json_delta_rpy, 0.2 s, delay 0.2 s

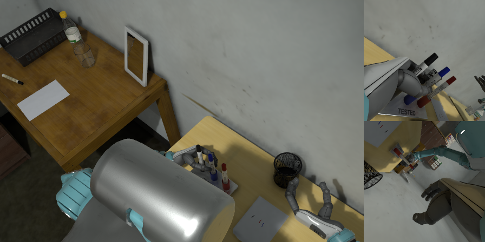R 456 -127 984, 88 47 6, -47 88 1, 50, tips 15 14 124, 21 79 126, 4 79 126. L 450 193 810, -6 -100 3, -100 6 2, 13, tips 14 -32 125, 21 -60 125, 3 -60 125. Base. Camera 1 -228 1836, 42 47 -78, 60 -79 -16

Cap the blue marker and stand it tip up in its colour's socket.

{"left": {"grip": 0.24, "thumb": {"thumb_x": 0.1, "thumb_y": 4.4, "thumb_z": -0.1}, "index": {"index_x": 0.0, "index_y": -2.7, "index_z": -0.1}, "middle": {"middle_x": 0.0, "middle_y": -2.7, "middle_z": -0.1}}}
